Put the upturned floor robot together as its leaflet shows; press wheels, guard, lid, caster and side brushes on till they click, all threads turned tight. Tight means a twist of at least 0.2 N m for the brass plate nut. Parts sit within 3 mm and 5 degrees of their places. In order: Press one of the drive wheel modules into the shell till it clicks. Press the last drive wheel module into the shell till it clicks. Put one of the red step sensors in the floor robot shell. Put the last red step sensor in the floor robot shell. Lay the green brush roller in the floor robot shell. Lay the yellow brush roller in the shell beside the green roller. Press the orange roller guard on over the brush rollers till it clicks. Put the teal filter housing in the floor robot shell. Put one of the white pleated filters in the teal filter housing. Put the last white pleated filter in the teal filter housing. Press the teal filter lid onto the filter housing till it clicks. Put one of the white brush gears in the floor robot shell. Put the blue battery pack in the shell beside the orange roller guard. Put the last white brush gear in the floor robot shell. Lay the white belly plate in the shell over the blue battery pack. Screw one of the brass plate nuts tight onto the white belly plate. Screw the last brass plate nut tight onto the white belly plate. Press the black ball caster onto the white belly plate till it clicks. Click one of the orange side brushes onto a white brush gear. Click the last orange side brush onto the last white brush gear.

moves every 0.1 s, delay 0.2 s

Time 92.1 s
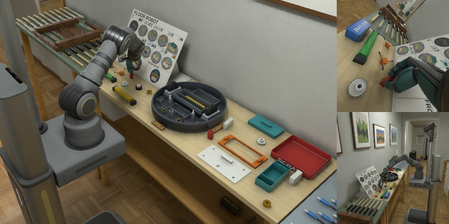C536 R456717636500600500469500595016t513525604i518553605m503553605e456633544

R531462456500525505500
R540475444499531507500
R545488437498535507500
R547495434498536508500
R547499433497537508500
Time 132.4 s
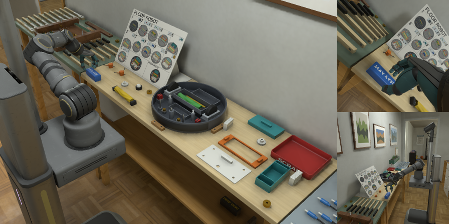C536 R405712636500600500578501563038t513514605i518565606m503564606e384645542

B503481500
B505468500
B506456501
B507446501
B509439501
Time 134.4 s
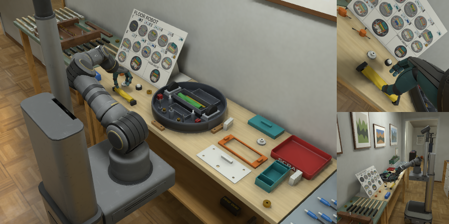C536 R450712596500600500578501563038t513514605i518565606m503564606e430645501

R503527499501502500500
R502528499
R502525499
R502517500
R501510500
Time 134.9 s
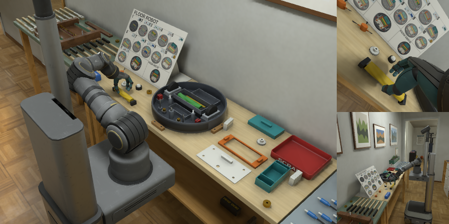C536 R451720595500600500579500562038t513514605i518565606m503564606e429648502

hold
hold
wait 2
R502500499t500507500i500493500m500494500
R503501499
Ri500493500m500494500
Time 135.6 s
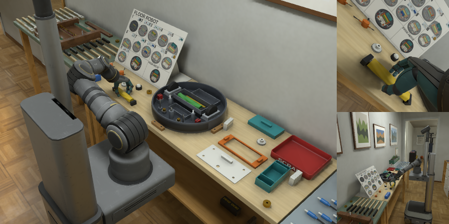C536 R450724595500600500579500562038t513514605i518565606m503564606e428650503

Rt500505499i500492499m500493499
Rt500505499i500493499m500494499
Rt499500500i500498500m500494500
Rt500504499i499497499m500499499
Rt501509498i499495498m500499499
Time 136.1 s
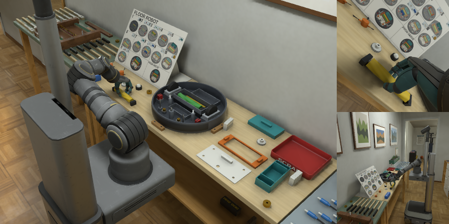C536 R451724595500600500579500562022t513521605i518555606m503556606e429650503

Rt501513497i499493498m500498498
hold
R501499499i500493498m500496499
R501494499
R501487499i500492498
R501473500
R502460500
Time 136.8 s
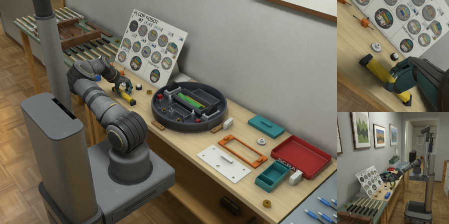C536 R451724595500600500579500562021t513522604i518555605m503555605e428650503

R506444499
R513435497
R529437492499499500500
R547448487
R563465483499499499500e518468490
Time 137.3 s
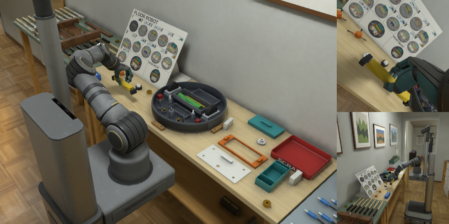C536 R453706595500600501579500562021t513522604i518555605m503555606e430642500

R573481481499499499500e520473493
R577492479498499499500
R579497479498499499500
R580499478
R580499478499499499500
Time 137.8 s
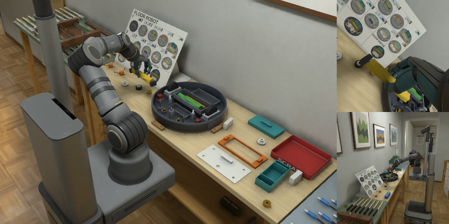C536 R477694589501600499578500563021t513522604i518554605m503555605e438629496

R580500478499499499500
R579500478499499499500
R579501479499499499500
R577505479499499498500
R570515481
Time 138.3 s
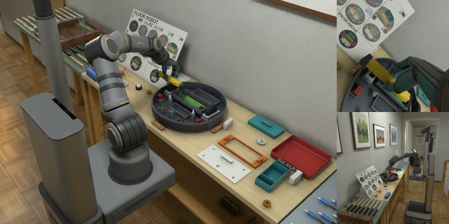C536 R508695580502600497577501564021t513522604i518554605m503555605e451622498

R558526484
R539532489
R521532493500499500500
R508524497
R503516498
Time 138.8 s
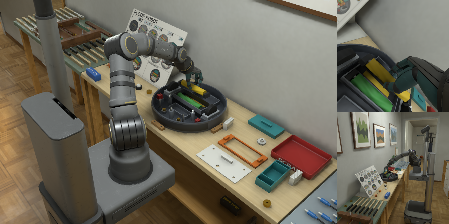C536 R532703574503600496576500565021t513522604i518554605m503555606e466622502

R501508499
hold
hold
hold
R500500499
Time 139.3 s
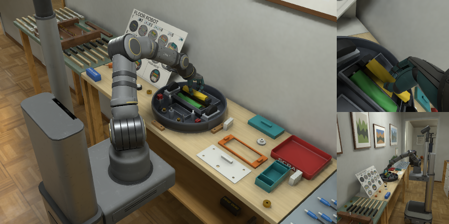C536 R533708574503600496576500565021t513522604i518554605m503555606e468624504

R500501499501500501500
R500503499501500502500
R501504498
R501505499
R501506499
R501506499
R499504501
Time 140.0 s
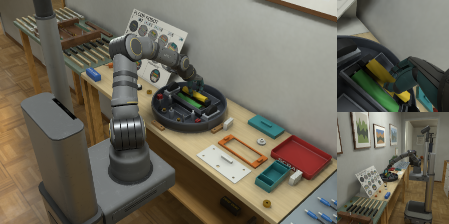C536 R533709574502600497576501565021t513522604i518554605m503555606e469624504

R498502502
R498501502501500501500
hold
R501501499503500503500
R502502499504500503500
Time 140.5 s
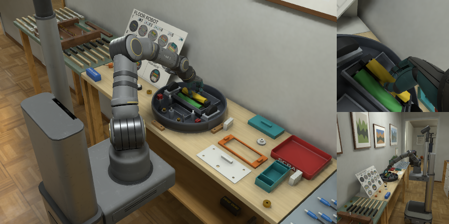C536 R532711574501600497576501565021t513522604i518554605m503555605e469624505

R504501500
R505501501502500502500
hold
R503502500
R502503499
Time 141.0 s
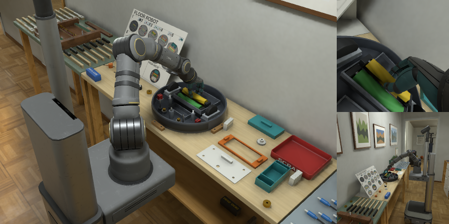C536 R533712574498600501576501565021t513522604i518554605m503555606e472623504

R502503499
R501502499
hold
hold
hold
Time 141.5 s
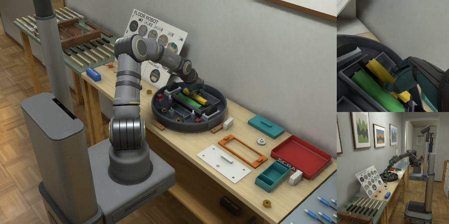C536 R533713574498600501576501565021t513521604i518554605m503555605e473624504

hold
R501500499502499500500
R501500499503498499500
R501500499504497499500
hold
R501500500
R501500500501499500500
hold
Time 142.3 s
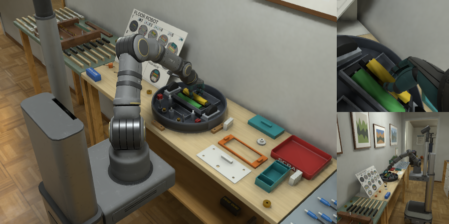C536 R533713574499600504574498567021t513521604i518554605m503555605e475623503

hold
hold
R501501500t499509498i500495499m500498499
Rt500503500i500498500m500499500
Rt500499500i500501500m500501500
Rt500499500i500501500m500502500
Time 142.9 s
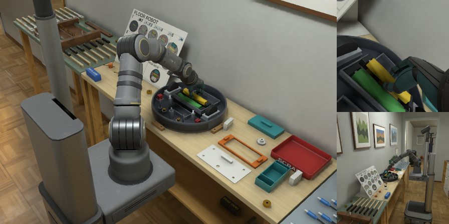C536 R533713574499600505573498568021t513521604i518554606m503555605e475622503

R501496500t500499499i500502499m500503500
R501489499t500498500i500503500m500504501
R503476495t500497500i500505500m500506501
R507467487t500499500
R516467470
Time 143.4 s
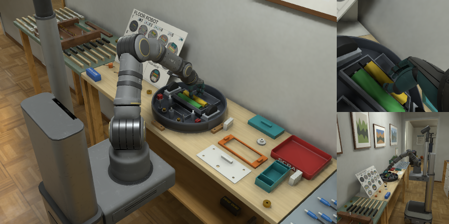C536 R533712575499600505573498568025t513519604i518556605m503557605e475622502

R526474453499501500500
R534484440
R538492433498501500500
R539497430498501500500
R539499429t499500500
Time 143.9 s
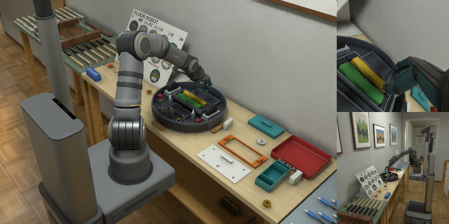C536 R540702563499600505574498567030t513518604i518560606m503561606e478614492

R539499429498501500500
R540499429
R540499429498501499500e514495471
R540500429
R539503429498501499500
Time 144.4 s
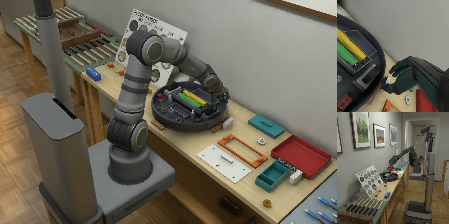C536 R555701536499600503575499567031t513518604i518560606m503561606e487609476

R539507431
R534518439499501500500
R528529450499501500500
R518535468
R509533483
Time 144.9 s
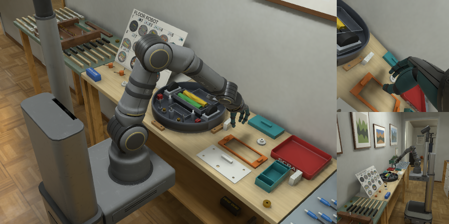C536 R570703509500600501576500566031t512518604i518560606m503561606e494609468

R503525493
R501516498
hold
hold
R500501500
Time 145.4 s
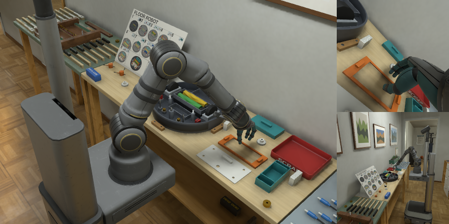C536 R574714501500600500576500565031t512518604i518560606m503561606e503612466

hold
hold
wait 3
R500504500t500495500i500505500m501505500
R500510501t500489500i500511500m501510500
R500519501t500484500i500516500m500515500
